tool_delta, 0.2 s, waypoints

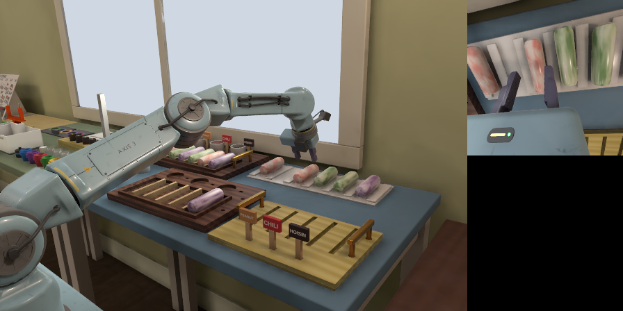R 212 338 1062, 29 89 36, 79 -1 -61, 42. Base. Camera 415, -1 29 96, 100 5 0

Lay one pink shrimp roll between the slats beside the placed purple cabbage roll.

R501501506500501500500 B500500500
